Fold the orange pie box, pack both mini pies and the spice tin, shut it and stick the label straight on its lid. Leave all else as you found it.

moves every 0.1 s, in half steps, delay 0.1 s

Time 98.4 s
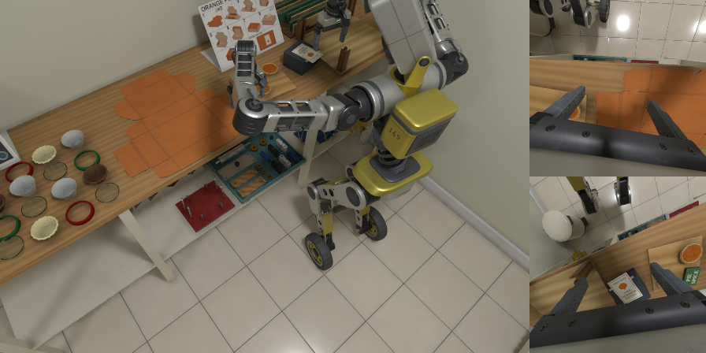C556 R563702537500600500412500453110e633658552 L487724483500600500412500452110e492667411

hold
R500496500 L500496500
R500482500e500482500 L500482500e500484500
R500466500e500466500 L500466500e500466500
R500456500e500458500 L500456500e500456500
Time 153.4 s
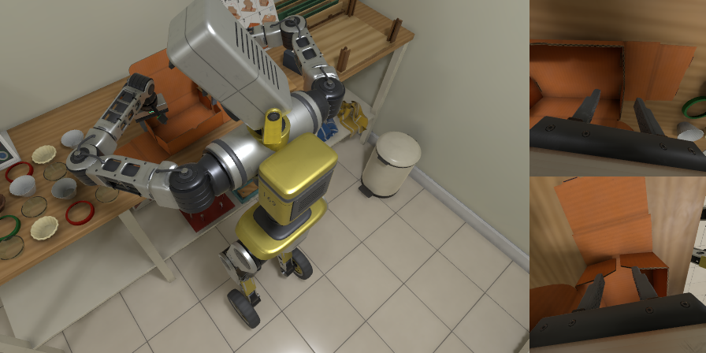C556 R449733494491599494566502425049e525664499 L403730454488598516420500440060e391679376

L496586502502490500500
L502572504500498500481
L504546506
L504524506500502500464
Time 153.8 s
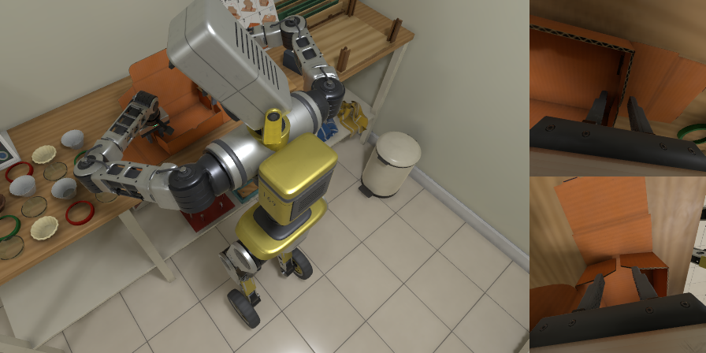C556 R449733494491599494566502425049e525663499 L403747454486598515425500434037e393686377

L502510504
L500504504
L500502502500500500500
hold
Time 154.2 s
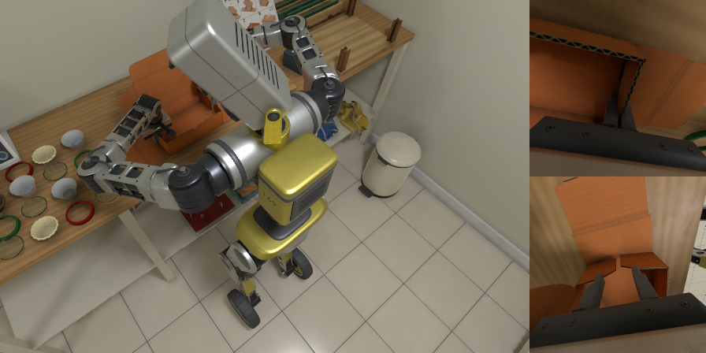C556 R449733494491599494566502425049e525664499 L403748455486598516425500434003e393687377

hold
R504496498 L498504504
R510466500496506498491
R537450520492538500500e550474510
R568456541486572501460e585476514
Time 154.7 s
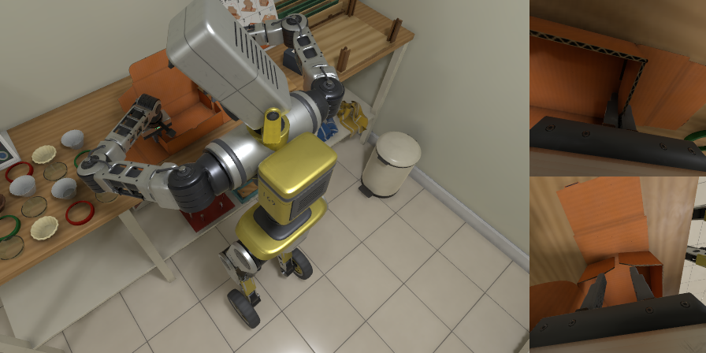C556 R451729495491599492561499421040e526662500 L403748455486598516424500435003e393687377

R572478555480586505460e596490510
R557494561476588507500
R547502564474586509500
R545508568474586509500
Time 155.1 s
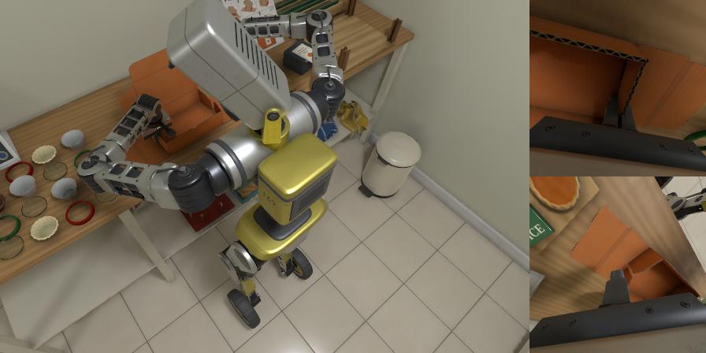C556 R466724507480597486501486401000e545660501 L403748455486598516424500435003e393687377

R543514568470584511500 L500500500502500498500
R539520568467580513500e554518492 L498494500504500496500
R535526566465572515500e542516492 L498486500508500490500
R528526557467560517500e532522491 L500478500511500488500
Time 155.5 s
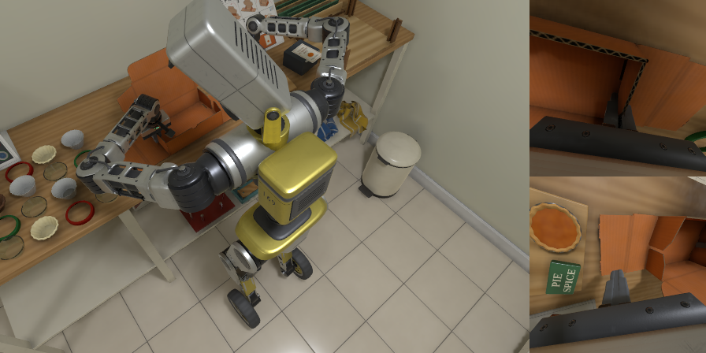C556 R476728524458589481443458430000e561665500 L403747455490598519424505435003e393686375

R515520533475534515500 L500474500513500487500
R500514506485510513500 L498470500513500485500
R483512485494502510500 L498476498511500486500
R471512475496500504500 L500482498508500490500
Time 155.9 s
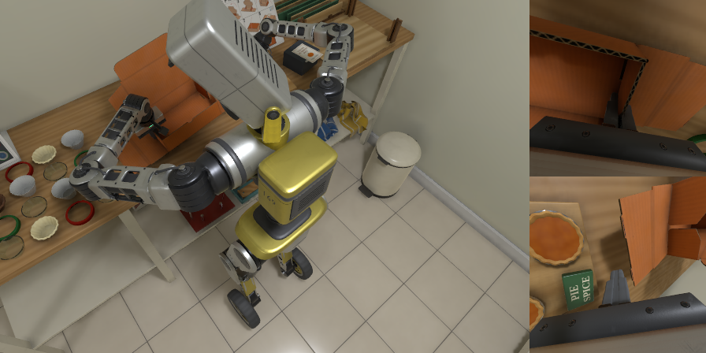C556 R477732527447582477437444446000e563669499 L402741455499596526425517435003e391685370

R463516468 L500490500
R463518468 L500498502
R469508473 L500510500496500504500
R475498477 L502522500492500510500
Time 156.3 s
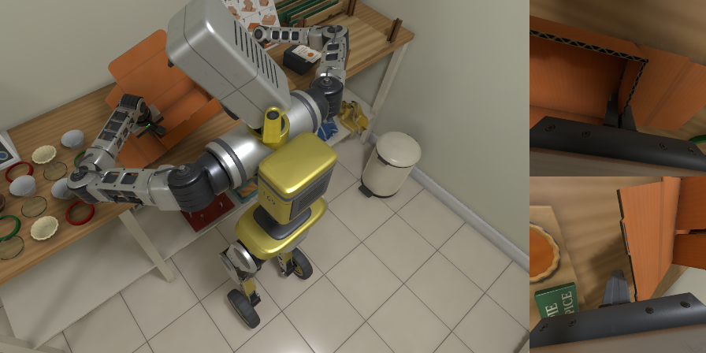C556 R470735521446581476438443447000e560671500 L402740455501596528426520436003e391685368

R477496479 L502524502491500512500
R479500481 L502524502489500512500
R475502479 L502524500489500514500
R471502475e484492503 L500524500489500514500
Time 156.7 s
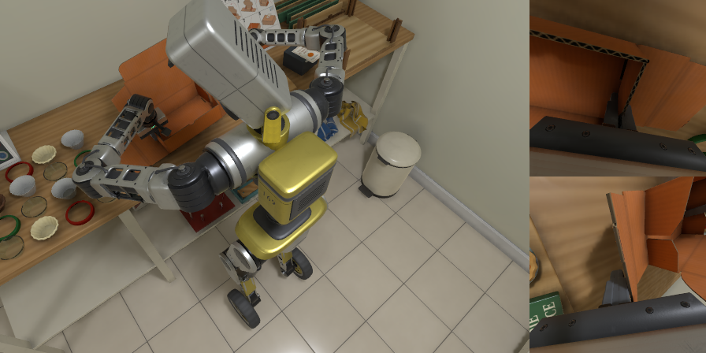C556 R464734516446581476438443447000e557671500 L403746456492597521425508435003e392687374

R469496471 L500522498487500513500e507498528
R465488470 L498518498487500513500
R467488471500500502500 L500522498
R473498477500500502530 L500532500
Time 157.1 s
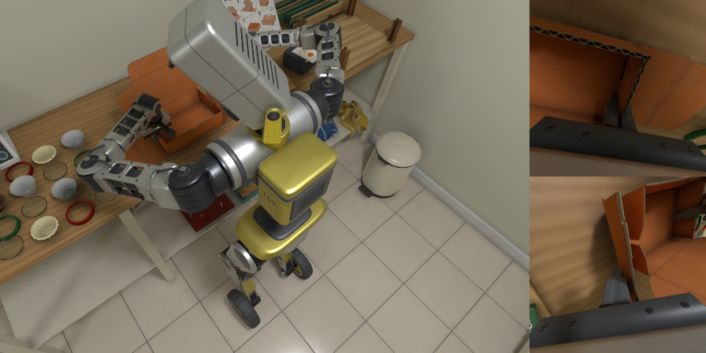C556 R457733510446581477438443446000e553669501 L403748456486598516424500435003e393686378

R479506483 L498534498
R482510489498500500540
R482512489498500498526
R477508485
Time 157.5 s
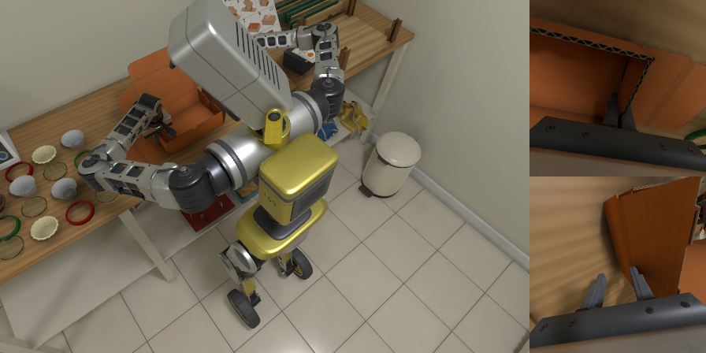C556 R454733507445580476438442447055e551669501 L403748456486598516424500435003e394686378

R463502472
R454500462
R448498460502498498500
R448498456506498494496e448478500 L498532496
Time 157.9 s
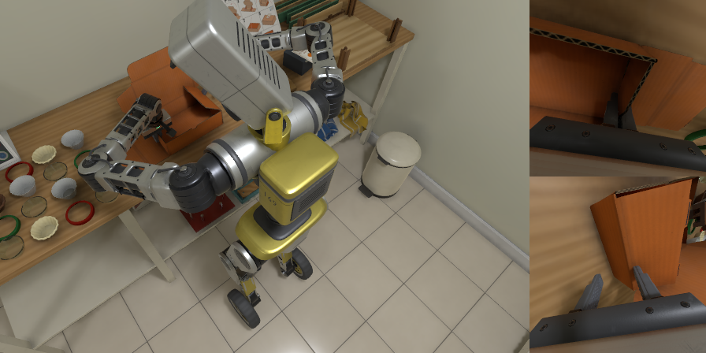C556 R447733501446581477438443447055e546669501 L403748456486598516424499435003e393686378

R467508471517502487500
R486512489529506481495
R498514500535506481500
R502514504537506482495
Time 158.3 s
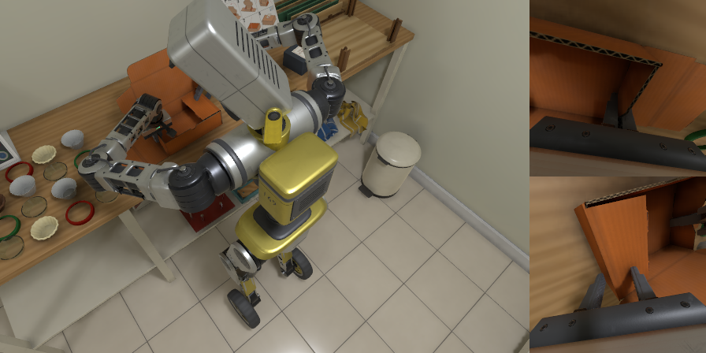C556 R441734496454588491431459440046e535663501 L403748456485598516424499435003e394686378

R502514504537506484500
R502512504539506486495
R502516504539504488500
R504520506536504490496e453486484
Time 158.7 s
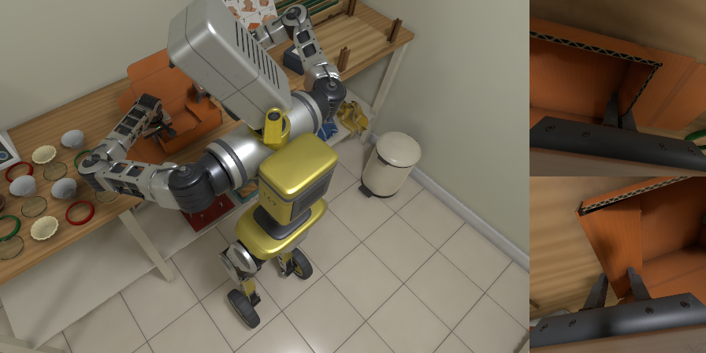C556 R442735496464591520426485435036e526655499 L403748456486598516424499435003e394686378

R504530506526502493500
R504540506516502495500
R504544506508502496500
R502540504502500498500
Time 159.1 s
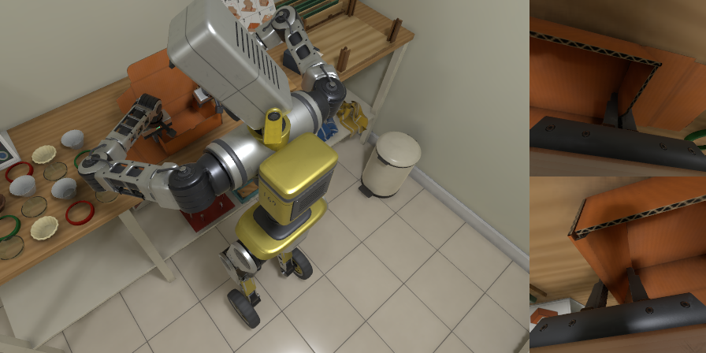C556 R443741496468587536425499434032e519655497 L403748456486598516424499435003e394686378

R502526504
R502514506500500498488
R508508510
R513506517500502496482
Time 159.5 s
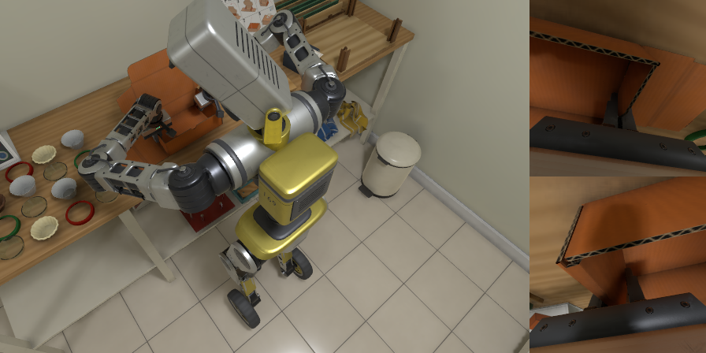C556 R443745496466587536425499434024e518658497 L403748456486598516424499435003e394686378

R513508517502502494500
R509512514
R507512512
hold
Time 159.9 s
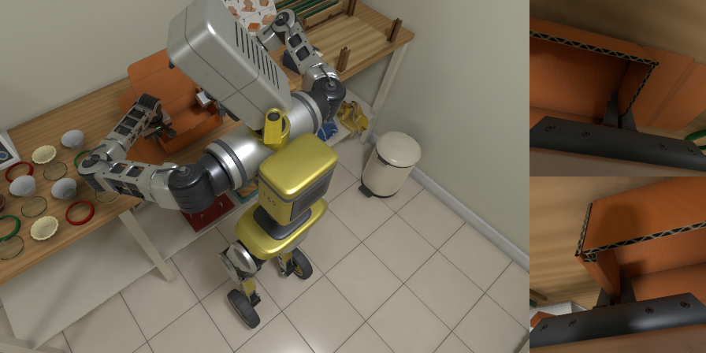C556 R444744498468587537425500434009e519657497 L403748456486598516424500435003e394686378

R507514512
R507518512
R509526512
R511536515
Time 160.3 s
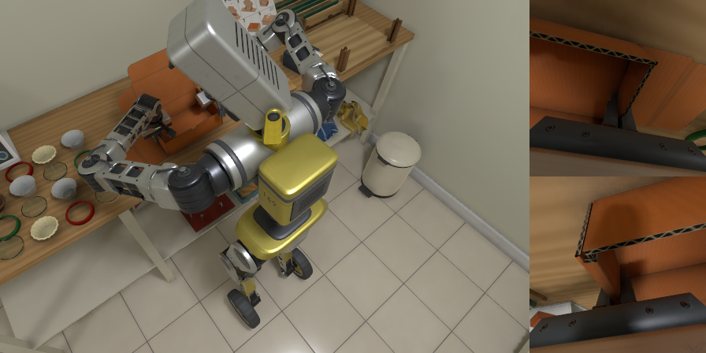C556 R444745498468587537425500434010e519658497 L403748456486598516424500435003e394686378

R513546515e506534504
R513550517e512542507
R513548517e512538505
R513546517e506532502
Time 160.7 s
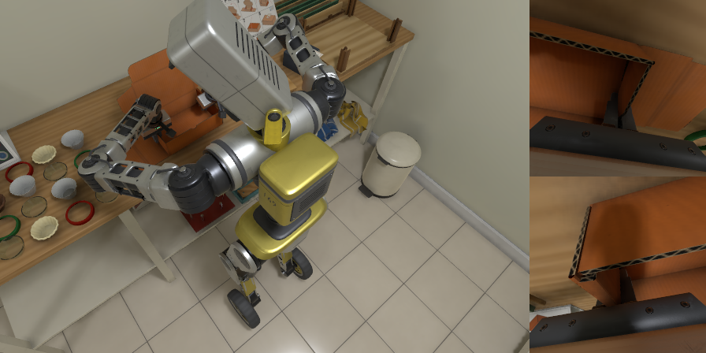C556 R444747498467587537425500434010e520661498 L403748456486598516424500435003e394686378

Re508530502
R513544517
hold
hold
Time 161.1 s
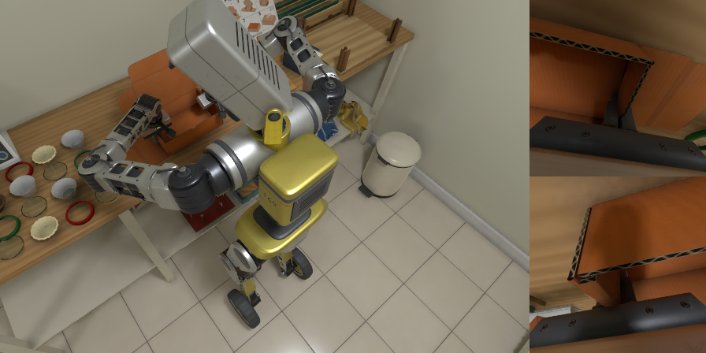C556 R444747498468587537425500434009e521663498 L403748456486598516424500435003e394686378

R507524512500502498497 L500516500496500504523
R504508508 L498502502496500504531
R502504508500502500500 L498462502502500500500
L496424496504500496500
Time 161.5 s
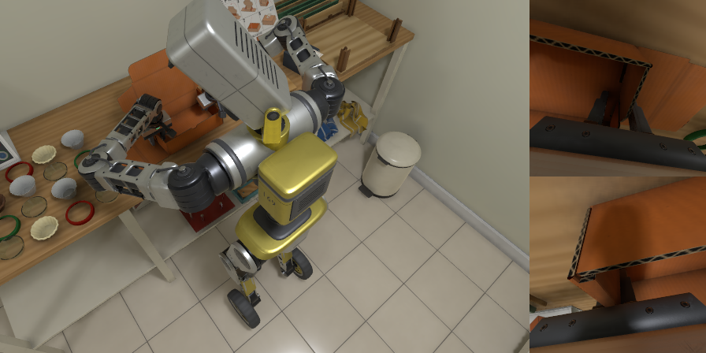C556 R445748499468588536424500435009e522663498 L403746456485598515424499435034e393685378

L492406490504500496500
R500502502 L487406487502500496466
L463432470507502488500
L436462449513506479500
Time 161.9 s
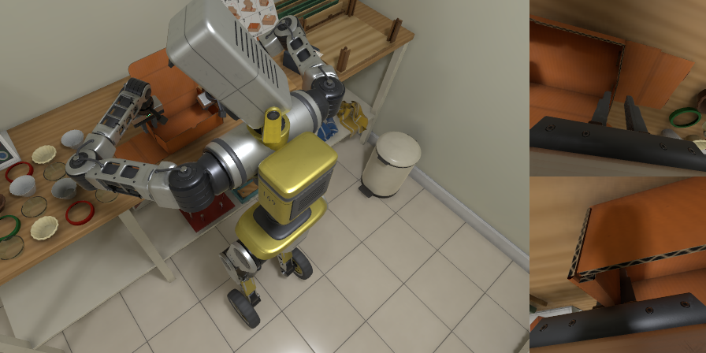C556 R445748499468588536424500435009e522663498 L399727452491598519424505435000e389678371

L419486438517506473500
L414498440519506473500
R500498502498500502500 L414510444521504473500e499502420
R500494502496500506500 L412518448523502473500
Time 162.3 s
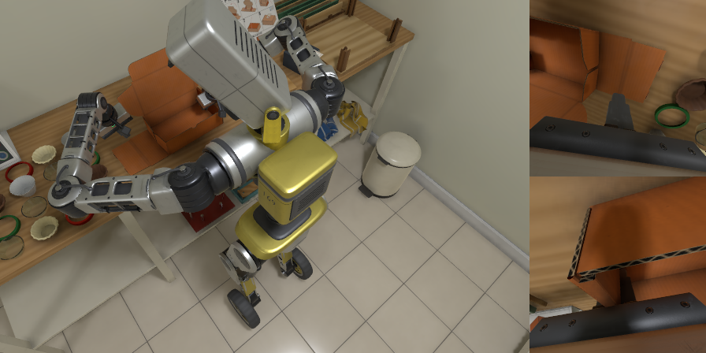C556 R445748499468588536424500435009e522663498 L383725440510595531424527440000e387678354

R500484500494500510500e518488505 L420526455521496473500
R500476500491500512500e528484507 L434530463519492475500
R502474502487500513500 L463522480517494481500
R502472502487500515500 L494514498513498487500
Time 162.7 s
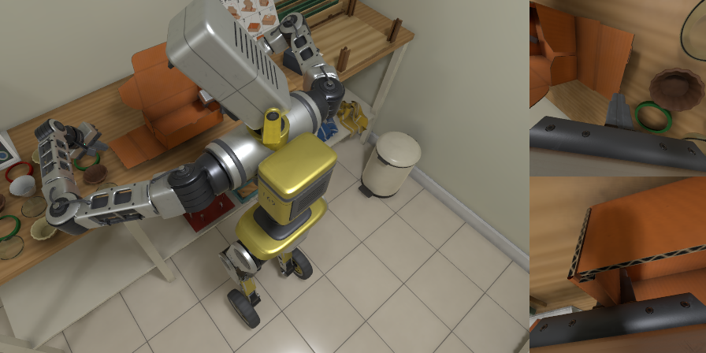C556 R445743499461587530425489435009e528661500 L366730431528584547435552445000e389682344

R502474502489500514500 L517512515506500490500
R500482500492500510500 L529514525504500494500
R500492500 L535516532
R500500500 L537516532
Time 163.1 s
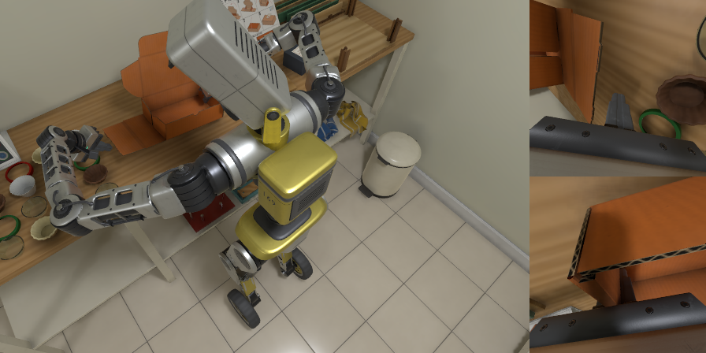C556 R445739499455586525426480436009e533661501 L371733435532580550438558447000e389684345

R500510500504500496500 L533508529
R498522500508500490500 L527500523
R498526498509500488500 L521498519
R498524498511500488500 L521500519
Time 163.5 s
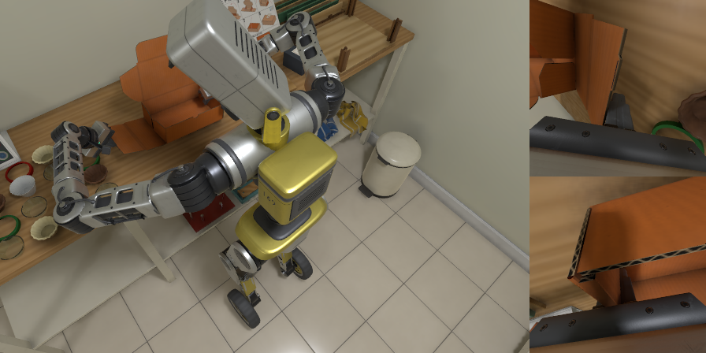C556 R445742499459587529425486435009e531661500 L377734440532580550438558447000e389686347

R498524498511500488500 L525502521
R498524498511498488500 L529502525
R498518498511498488500e466500491 L533498527e497496516
R500512498508500490500 L533492529
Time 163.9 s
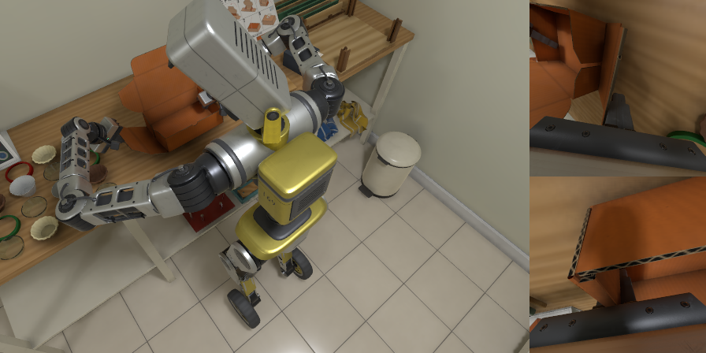C556 R445747499468588536424499434009e522663498 L384734446532580550438558447000e389686350

R500506498 L529492527
R500506500502500498500 L525498523500500500530
R500506500 L519504517
L514508511500500500540
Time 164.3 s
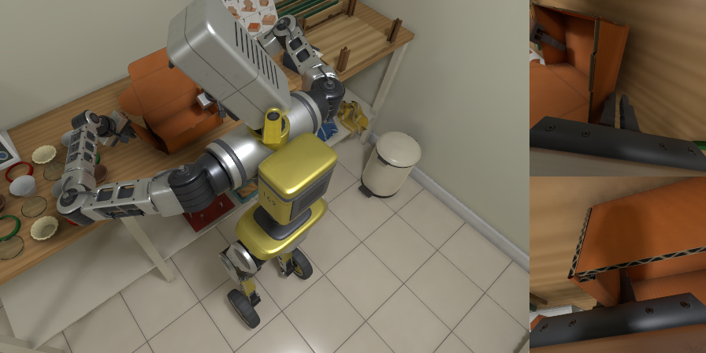C556 R445748499469588537424501435009e521663498 L389733451532580550438558447030e389686353

L513508513500500500526
L521504519
L535500530
L544498540498500500500
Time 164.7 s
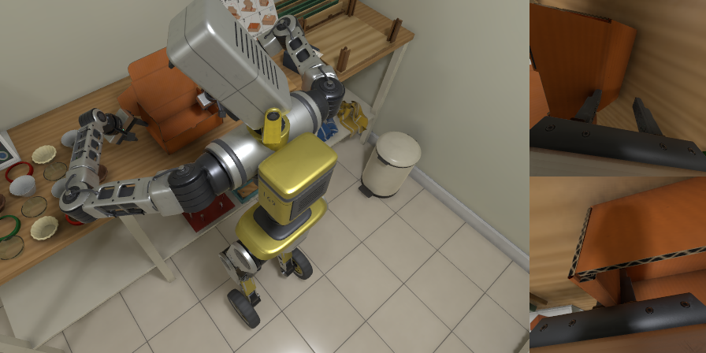C556 R445748499469588537424501435009e521663498 L393734455531581550438557446055e389687356

L552496546498500502500
L558496547496502506497
L537508528489498518500
L510512508487494529495
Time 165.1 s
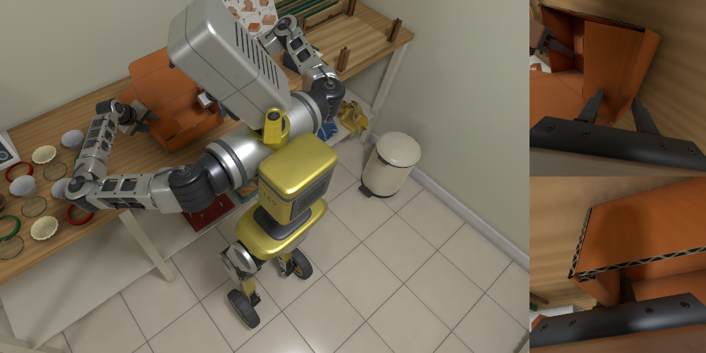C556 R445748499469588537424501435009e521663498 L402733462528583548436553445051e390687363

L498510500486494535500
L498512500488494538495e499478524
L498514498490494540500
L498514498492494542495
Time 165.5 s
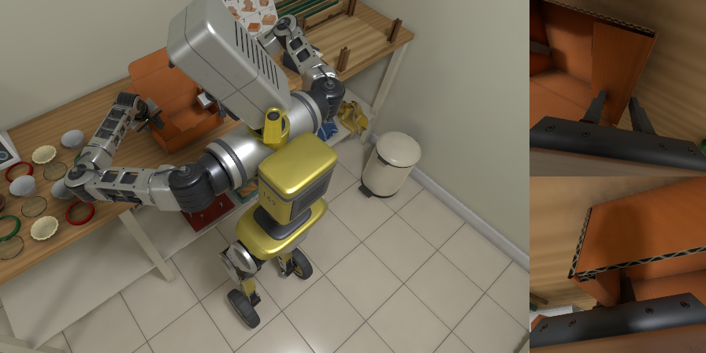C556 R445748499469588537424501435009e521663498 L402735462501591541427528437041e390683368

L496516498492496540500
L498520498494498536496
L496530496497498526500
L498542498499500516500
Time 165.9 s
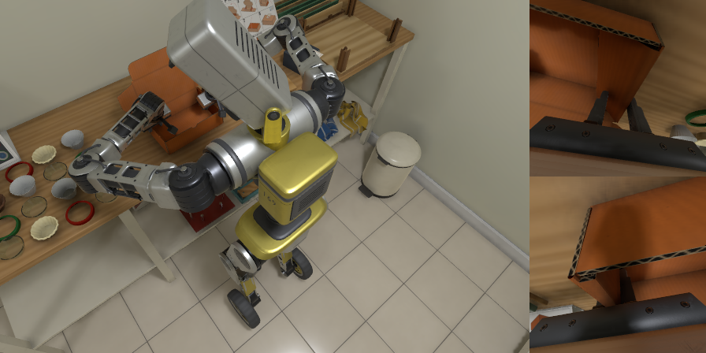C556 R445748499469588537424501435009e521663498 L402738462471588537425503434033e391682374

L498546498
L498542498498500500497
L498530498
L498518498500500498489
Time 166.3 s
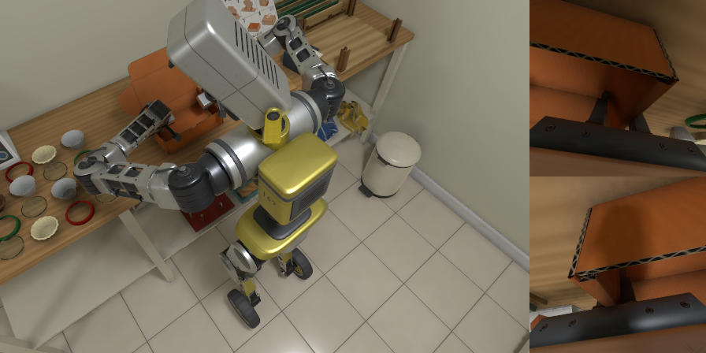C556 R445748499470588537424501435009e520663498 L401744461468587537425500434031e392685375

L494510494498500500500
L494510494496500502490
L490510490496500502490
L488512489496500502490
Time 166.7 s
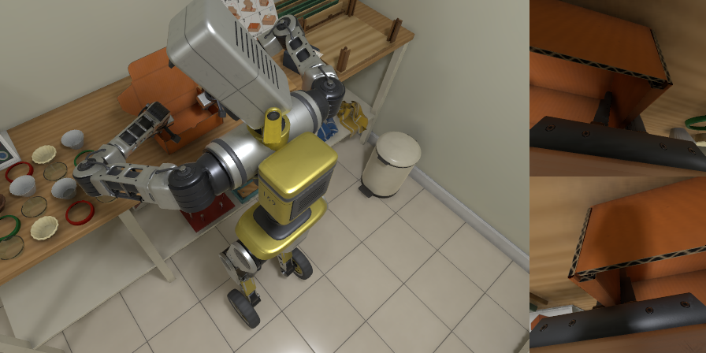C556 R445748499470588537424501435009e521663498 L401744461468587538425501434021e392686374

L490514490494500502490
L490516492
hold
L494520494
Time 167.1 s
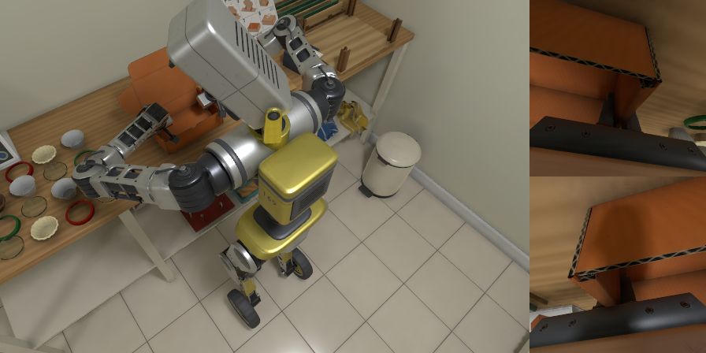C556 R445748499470588537424501435009e520663498 L400744460468587538424501435012e392686373

L492528492496500502496
L492538492
L492548492e504510502
L490546492
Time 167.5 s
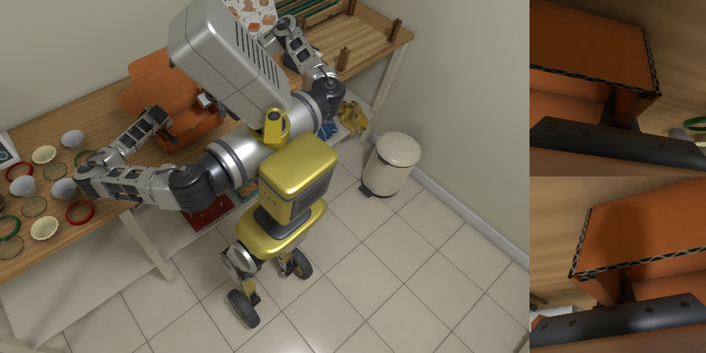C556 R445748499470588537424501435009e520663498 L399747459467587538424500435010e392686372

L490544492
L490546492
L488546491496498500500
L488544491
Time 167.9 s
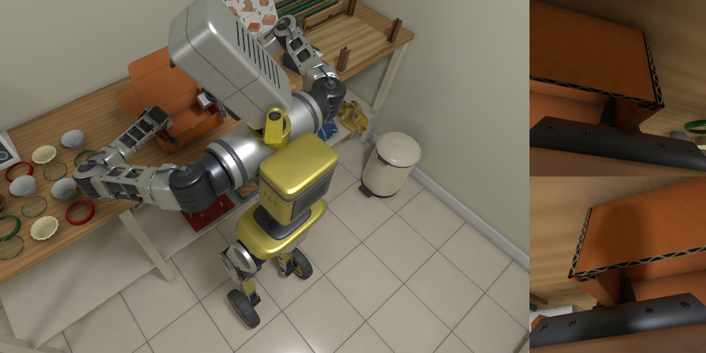C556 R445748499470588537424501435009e520663498 L400747459468587537424500435010e392686373

hold
hold
R498500500500500502517 L494518498500498502516
R496488498498500502500 L500492504498498500500
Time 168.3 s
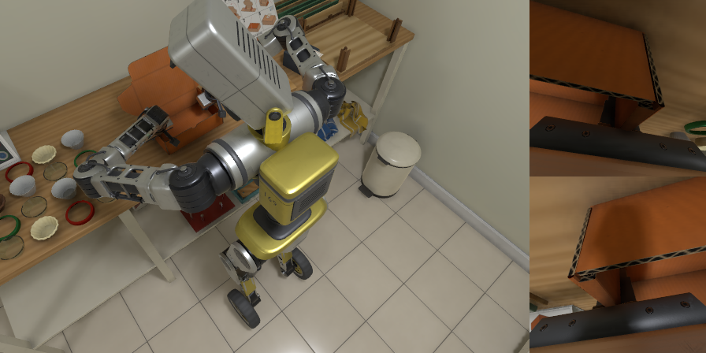C556 R445747499469588537424501435014e520663498 L400748459469588537424500435012e392686373

R496460500492500494500 L502458506494500494500
R500432502485500485500 L500428506487500487500
R502416504477500481500 L496414500479500481500
R510414504473500477540 L496410494477500473515
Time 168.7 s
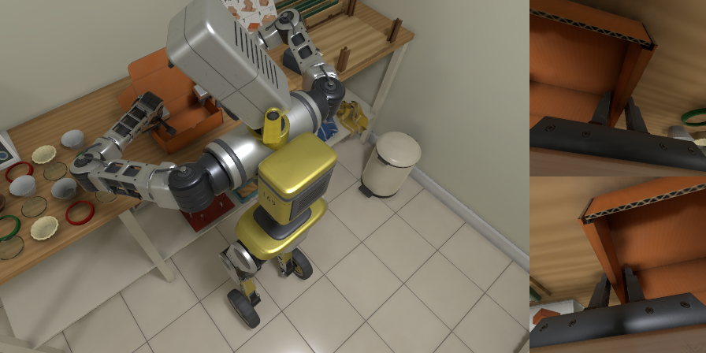C556 R445734499477594526424500435026e522655498 L400734460477594526424500435026e391679376

R552430502467500471540 L499412466486504453500e485460473
R596454504463500468535 L503412440501512436500e477478427
R611476523475500479500e579488513 L496412444516528443500e480490415
R608492543492500494500e598492510 L491416466530544461500
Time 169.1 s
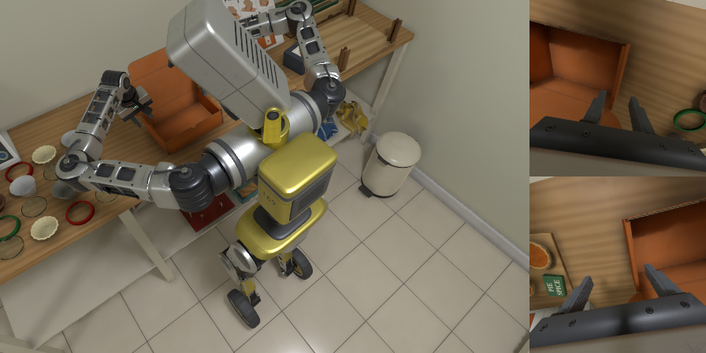C556 R458723500495600505424500435091e529651499 L400717451513596523424525440041e388674370

R606502557504500504500 L486422489543558482500
R603506561510500508500 L484426503552568496500
R601508560512500509500 L482428509554570502500
R597510560512500509500 L484432509550562502500
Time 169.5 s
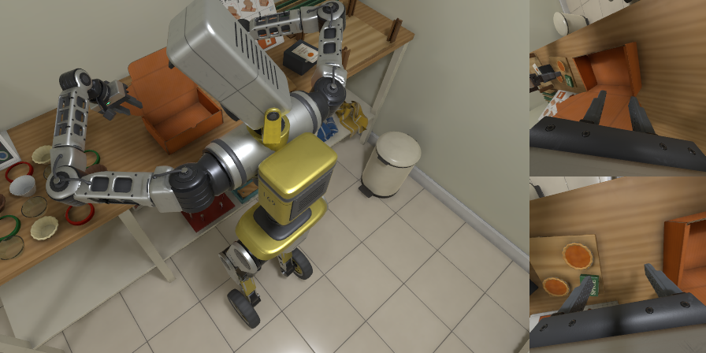C556 R482723512492599509425499434091e553652500 L397699449540582541412546492041e387674359

R588522554510500506500e587520478 L486444509530536489500
R572536545508500504500e567520479 L489458512503506474500
R543546526e532520489 L491474514476476461500
R518550509502500500500e506514498 L493486516456456452500
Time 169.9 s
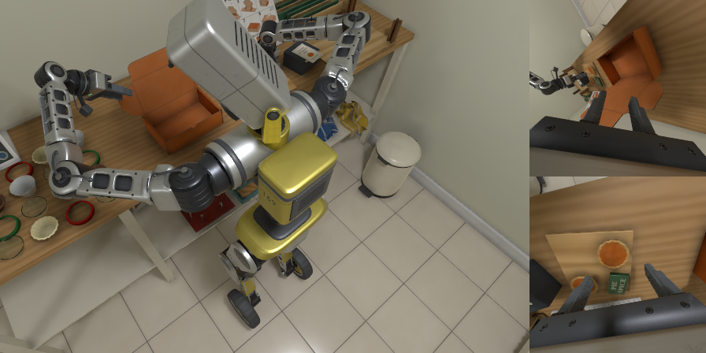C556 R500729523487598515425500434091e573657495 L394687452557569544419557515041e387673363

R502530502 L491490518448450448500
L491490518446448448500
R500500500 L493488518446446448500e505488520
L493488518446446448500e503486516
